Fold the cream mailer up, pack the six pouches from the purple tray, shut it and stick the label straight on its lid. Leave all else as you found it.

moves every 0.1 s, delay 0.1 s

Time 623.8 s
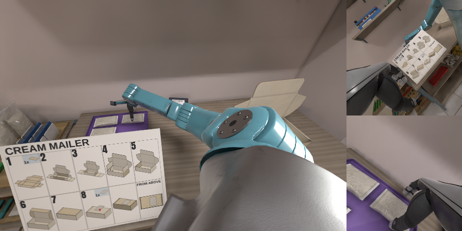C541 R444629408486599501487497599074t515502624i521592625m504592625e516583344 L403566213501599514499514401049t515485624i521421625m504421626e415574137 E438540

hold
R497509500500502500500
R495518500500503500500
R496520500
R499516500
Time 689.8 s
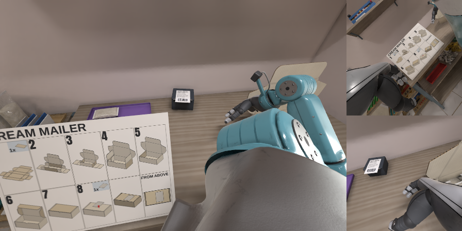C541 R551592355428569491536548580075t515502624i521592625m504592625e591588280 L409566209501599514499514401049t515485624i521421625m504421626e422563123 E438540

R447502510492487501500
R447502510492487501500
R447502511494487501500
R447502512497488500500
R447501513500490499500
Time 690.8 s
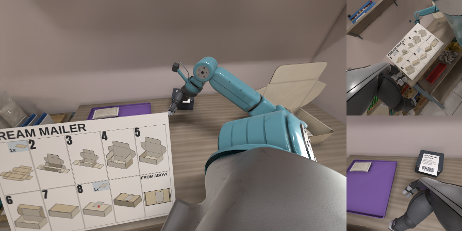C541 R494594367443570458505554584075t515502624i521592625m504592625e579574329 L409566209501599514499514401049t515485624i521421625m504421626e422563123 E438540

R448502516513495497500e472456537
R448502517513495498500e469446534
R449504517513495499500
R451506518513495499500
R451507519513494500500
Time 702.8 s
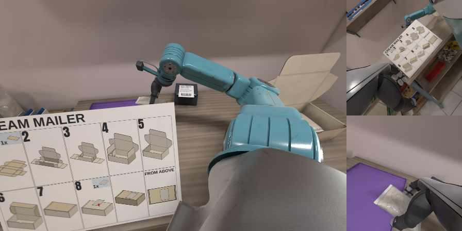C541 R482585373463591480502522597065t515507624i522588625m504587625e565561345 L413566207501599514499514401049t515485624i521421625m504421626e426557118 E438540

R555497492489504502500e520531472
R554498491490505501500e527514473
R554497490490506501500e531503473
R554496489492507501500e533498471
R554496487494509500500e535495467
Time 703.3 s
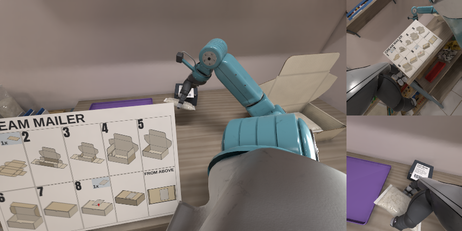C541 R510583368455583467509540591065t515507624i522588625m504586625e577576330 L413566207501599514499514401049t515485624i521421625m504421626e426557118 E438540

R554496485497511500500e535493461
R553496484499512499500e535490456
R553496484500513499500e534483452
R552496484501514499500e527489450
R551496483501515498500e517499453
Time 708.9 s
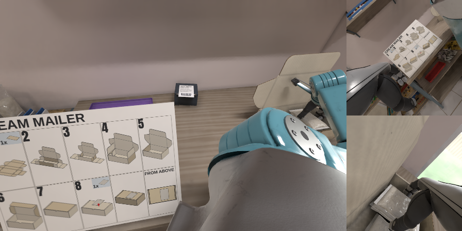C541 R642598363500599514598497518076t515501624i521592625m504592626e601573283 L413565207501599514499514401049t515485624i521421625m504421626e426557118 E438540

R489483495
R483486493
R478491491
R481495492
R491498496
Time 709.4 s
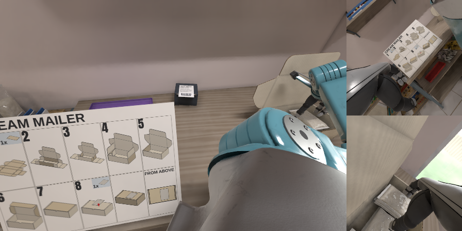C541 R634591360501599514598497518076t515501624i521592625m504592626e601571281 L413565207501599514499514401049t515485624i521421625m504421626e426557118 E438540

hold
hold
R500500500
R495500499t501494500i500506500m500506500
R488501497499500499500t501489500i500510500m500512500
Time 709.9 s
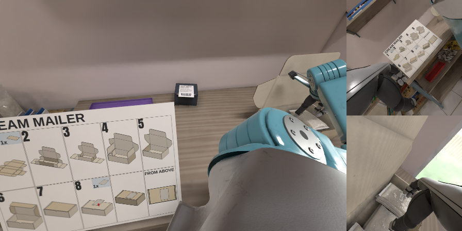C541 R632591359501599514598497518077t515501624i521593625m504592626e601572280 L413565207501599514499514401049t515485624i521421625m504421626e426557118 E438540

R484502496499500498500t501488499i500509500m500513500
R483502496499500497500t500492499i500507499
R482502496499500497500e500500496
R483502495499500498500
R485503496499500499500
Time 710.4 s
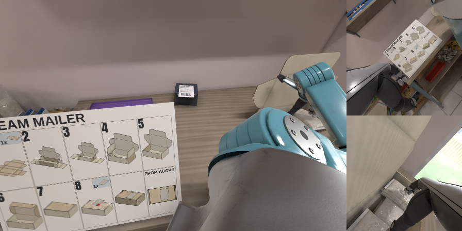C541 R624592357505599512598493518096t515488623i521605624m504606626e601573279 L413565207501599514499514401049t515485624i521421625m504421626e426557118 E438540

R488505497499500499500
R491505498
R493505499
R496505499
hold
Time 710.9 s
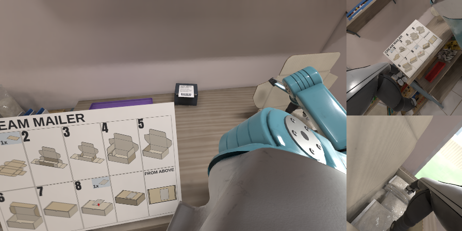C541 R618594356507599511598491518096t515488623i521606624m504606626e600575278 L413565207501599514499514401049t515485624i521421625m504421626e426557118 E438540

hold
hold
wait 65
R496505502501500500500
R493509503502499500500
R493511502
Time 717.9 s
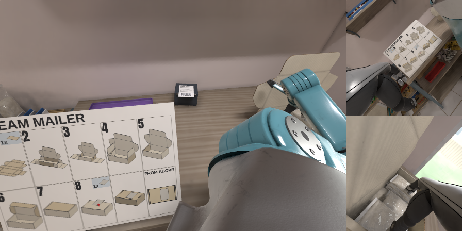C541 R617596356506599512598492518096t515488623i521606624m504606626e599575277 L413565207501599514499514401049t515485624i521421625m504421626e426557118 E438540

R495510501501499500500
R496509500
R498507500
R499507500
R499508500
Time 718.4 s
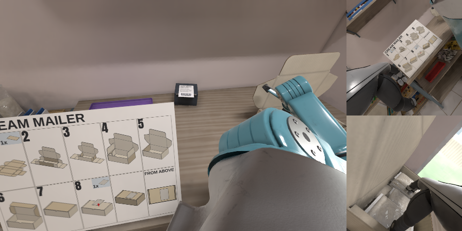C541 R615600357506599514598491519096t515489623i521606624m504606626e598578276 L413565207501599514499514401049t515485624i521421625m504421626e426557118 E438540

R501509500t500498499
R502509501
R503509501
R503509501t499499500
R500509500
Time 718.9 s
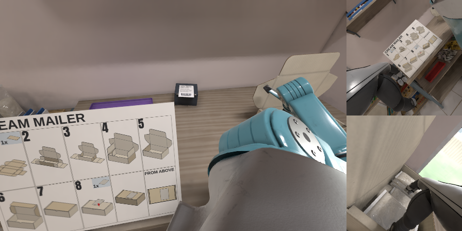C541 R616601357504599514598493519096t516486622i521606624m504606626e597579276 L413565207501599514499514401049t515485624i521421625m504421626e426557118 E438540

R496511499t499502500
R496511499t499502500
R497514499t499502500
R499514501
R499509500
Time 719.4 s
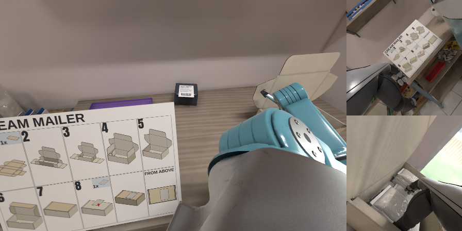C541 R615606357505599514598492519096t515489623i521606624m504606626e596581275 L413565207501599514499514401049t515485624i521421625m504421626e426557117 E438540

hold
Rt499501500
hold
Rt500502500m500499500
Rt500503500
hold
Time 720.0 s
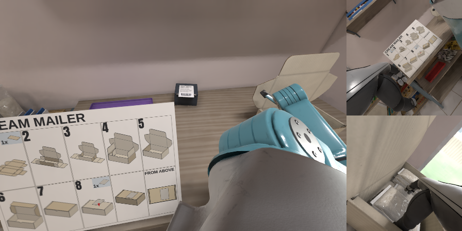C541 R615606357505599514598492519096t515490623i521606624m504607625e596581275 L413565207501599514499514401049t515485624i521421625m504421626e426557118 E438540

Rt500503501
Rt500502500
hold
Rt499502500
Rm500498500
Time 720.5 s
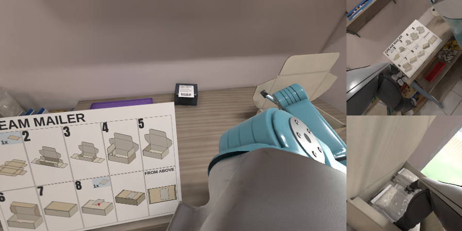C541 R615606357505599514598493519096t516491623i521606624m504607625e596581275 L413565207501599514499514401049t515485624i521421625m504421626e426557118 E438540

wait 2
R500508500m499497501
R502508500
R503509501
R503509501
R503509500m500498501
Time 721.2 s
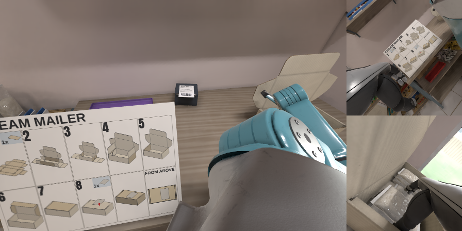C541 R616606357505599514598492519096t516490622i521606624m504606625e596581275 L413566207501599514499514401049t515485624i521421625m504421626e427557118 E438540

hold
hold
Rm500499501
hold
Rm500500501
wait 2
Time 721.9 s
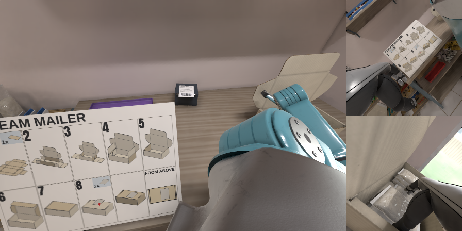C541 R616606357506599514598492519096t516489622i521606624m504605625e596581275 L413566207501599514499514401049t515485624i521421625m504421626e427557118 E438540

hold
Rt498504501
hold
Rm500499500
hold
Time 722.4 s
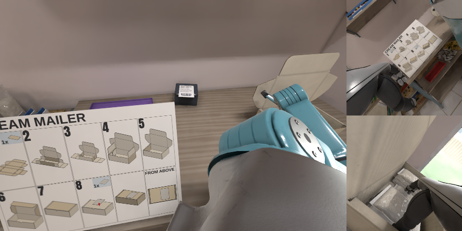C541 R616606357506599514598492519096t516488622i521606624m504607626e596581275 L413566207501599514499514401049t515485624i521421625m504421626e427557118 E438540

R502509500
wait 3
Rm500497501
hold
Rt498505501
hold
hold
Rm500496501
hold
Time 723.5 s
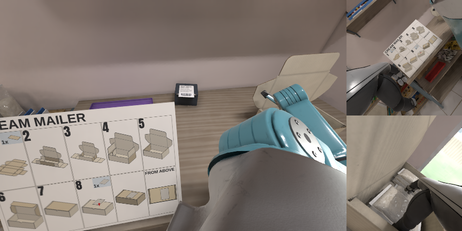C541 R616606357505599514598492519096t516488622i521606624m504607625e596581275 L413566207501599514499514401049t515485624i521421625m504421626e427557118 E438540

Rt497505501
hold
hold
hold
hold
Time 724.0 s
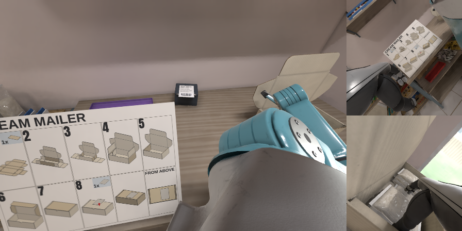C541 R617606357506599514598492519096t515487622i521606624m504606625e596581275 L413566207501599514499514401049t515485624i521421625m504421626e427557118 E438540

hold
hold
hold
hold
hold
hold
hold
hold
hold
Rm500496501
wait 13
R501506500499500498500
R500502500e502497498
R500499500500500497500m499497501
R499496500501500496500m499500500
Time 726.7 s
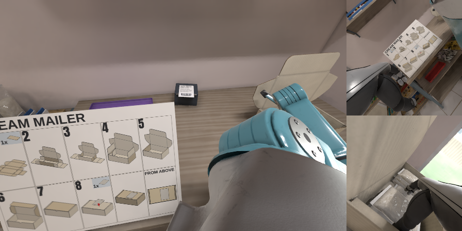C541 R616606357506599514598491519096t515489622i521606624m504603626e597580275 L413565207501599514499514401049t515485624i521421625m504421626e426557118 E438540

R497496499501500495500m500503499
R496497499501500496500
R497500499t500501500
R498503500500500499500
R499505500t501499500
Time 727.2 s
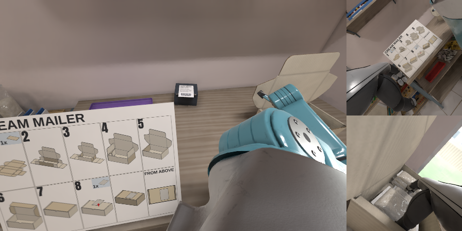C541 R615605357511598515597486519096t514494623i521606624m504606625e597580275 L413565207501599514499514401049t515485624i521421625m504421626e426557118 E438540

R499505500
R499505500t502498500
L500500501
Rt502498499
hold
Rt502498499
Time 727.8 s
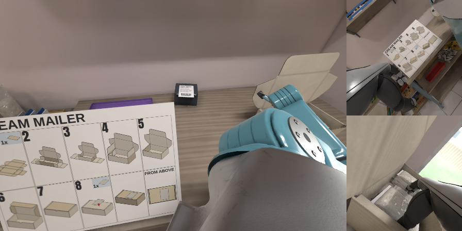C541 R615605357511598515597486519096t514494624i521606624m504606625e596581275 L413565207501599514499514401049t515485624i521421625m504421626e426557118 E438540

Rt503498500
hold
hold
hold
hold
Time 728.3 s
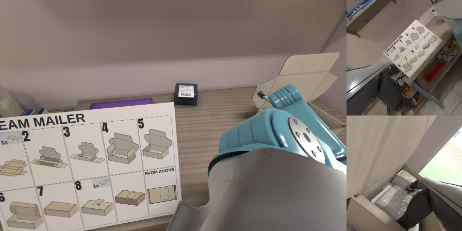C541 R615605357511598515597487519096t515495624i521606624m504606625e596581275 L413565207501599514499514401049t515485624i521421625m504421626e426557118 E438540

Rt503498499
hold
hold
R501505501
R502504502t503498500
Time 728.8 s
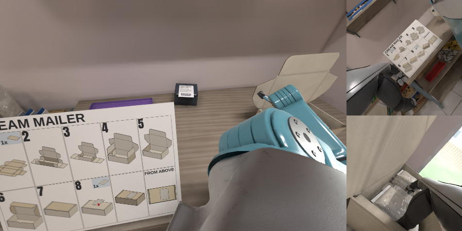C541 R615605357511598515597487519096t516494623i521606624m504606625e596581275 L413565207501599514499514401049t515485624i521421625m504421626e426557118 E438540

R503504502500500498500
R503504502
R504504501
R504505502
hold
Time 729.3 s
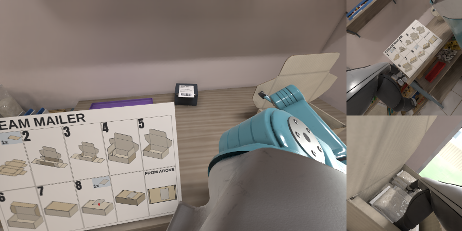C541 R616605357511598515597486519096t516490623i521606624m504606625e597580275 L413565207501599514499514401049t515485624i521421625m504421626e426557118 E438540

hold
R502505501
hold
hold
hold
Rt502503501
hold
hold
hold
Rt502504501
hold
hold
hold
Rt501504501
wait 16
Rt501504501
hold
hold
hold
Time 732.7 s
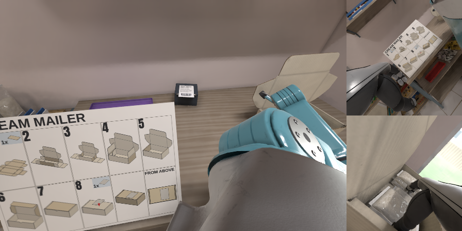C541 R617605357510598515597487519096t515489623i521606624m504606625e597580275 L413565207501599514499514401049t515485624i521421625m504421626e426557118 E438540

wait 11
Rt500504500
hold
Rt500504501
Rt501504501
hold
hold
hold
hold
hold
R504504501
R507504502
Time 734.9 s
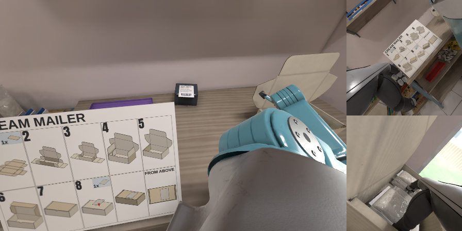C541 R617605357510598515597487519096t515489622i521606624m504606625e597580275 L413565207501599514499514401049t515485624i521421625m504421626e426557118 E438540

R509504502
R508504502
R506504501
Rt499505501
hold
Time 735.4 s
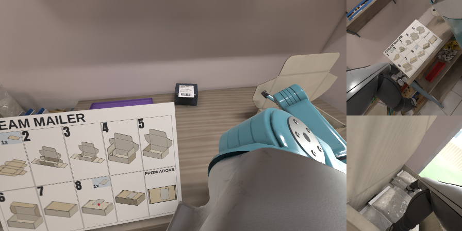C541 R619605358511598515597487519096t517489622i521606624m504606625e597580275 L413565207501599514499514401049t515485624i521421625m504421626e426557118 E438540

hold
hold
Rt498505501
hold
hold
hold
Rt497505501
hold
hold
hold
Rt497505501
hold
hold
hold
hold
hold
Rt496505501
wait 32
R501499499499500502500
R501495497498500506500
R501493493497500508500
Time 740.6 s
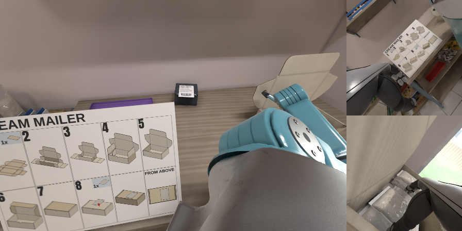C541 R619605358509599514598489519096t514490623i521606624m504606625e597580275 L413565207501599514499514401049t515485624i521421625m504421626e426557118 E438540

R500493487497500508500t501498500
R501496484496500507500t502495500
R502500483496500506500t503495500
R502505489498500504500e500498491
R500509496499500502500
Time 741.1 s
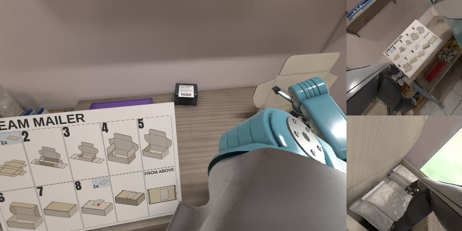C541 R619603351495600508598503519096t514488623i521606624m504606625e598578272 L413565207501599514499514401049t515485624i521421625m504421626e426557118 E438540

R499508501
R499506503
R499506505
R499505507m501500501
R498505508
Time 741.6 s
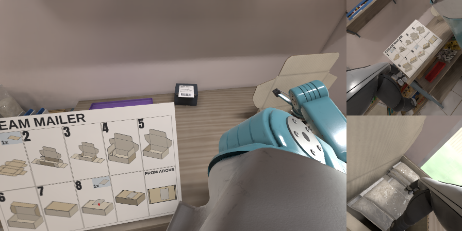C541 R619605350495600507598504519096t515488623i521606624m503606624e598578272 L413566207501599514499514401049t515485624i521421625m504421626e426557118 E438540

R498505508
R498505508m503499502
R498505507m503498502
R498505505m503497502
Rm503495501
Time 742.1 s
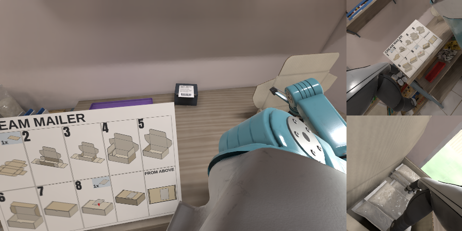C541 R619605354495600507598503518096t515488623i521606624m503610625e598578275 L413566207501599514499514401049t515485624i521421625m504421626e426557118 E438540

hold
Rm502494501
Rm502494502
Rm502493502
R499503500m501493502
R499499496
R500495490m501492502
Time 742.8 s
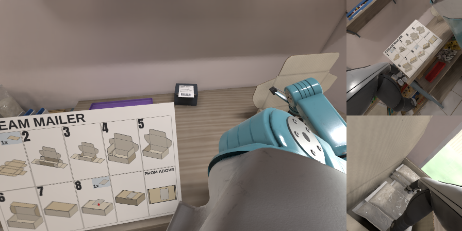C541 R618605354495600507598503519096t515488623i521606624m505608625e598578276 L413565207501599514499514401049t515485624i521421625m504421626e426557118 E438540

R502495481499500502500m500494501
R505498476499500501500m499500500
R504505480499500501500m498504499
R503509488499500502500m499505499
R501507495
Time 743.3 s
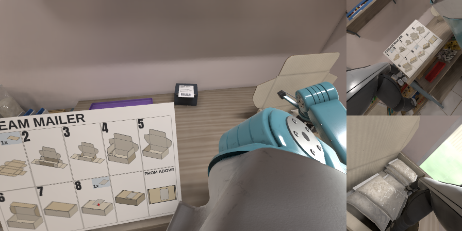C541 R620605344493600506598506519096t515488623i521606624m505604626e597578267 L413565207501599514499514401049t515485624i521421625m504421626e426557118 E438540

Rm500503499
hold
Rm499502500
R500502501
R500502504
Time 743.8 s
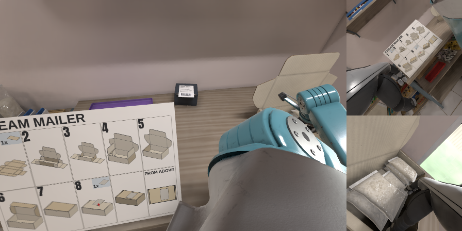C541 R620606343492600506598506519096t515488623i521606624m504606625e596579266 L413565207501599514499514401049t515485624i521421625m504421626e426557118 E438540

R499502507
R498502508
R498503508
R498503508
R498503509m502500500
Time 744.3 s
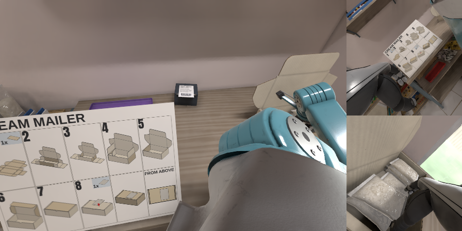C541 R619605346493600506598506518096t515488623i521606624m503608625e597579269 L413565207501599514499514401049t515485624i521421625m504421626e426557118 E438540

R498503509
R498502508m502499501
R499502505
Rm502498501
hold
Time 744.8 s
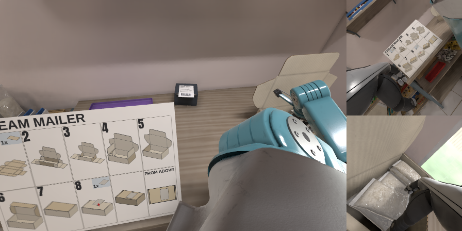C541 R619605349493600506598506518096t515488623i521606624m504608625e597579272 L413565207501599514499514401049t515485624i521421625m504421626e426557118 E438540

hold
R497498506502499499500m502498500
R494494511505500497500
R491495510505500498500m501498500
R489497506503500499500m499500500
R488499502
